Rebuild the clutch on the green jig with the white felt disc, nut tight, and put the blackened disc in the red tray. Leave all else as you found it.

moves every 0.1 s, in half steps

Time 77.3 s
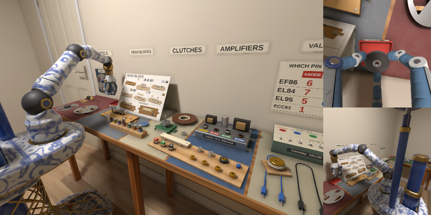C521 R395581558500600499439501579046t500469646i527515646m473515646e379502480

R509558534
R506552515503504501500
R503536505
R501518502
hold
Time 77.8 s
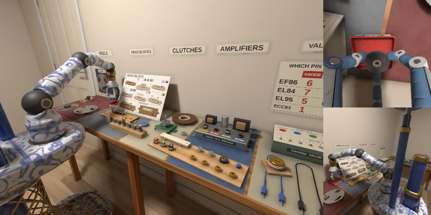C521 R396593563500600500441500581046t500469646i527515646m473515646e380511485

hold
hold
hold
R502502499500514500500
R503506501500528500500
R504508502500534500500
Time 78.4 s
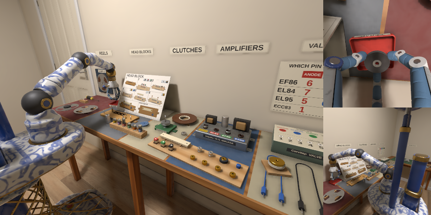C521 R397593563500600500450500586046t500469646i527515646m473515646e380511485

R505506504500534500500
R506506503500534500500
R505508501500534500500
R505508501500534500500
R504506502500536500500
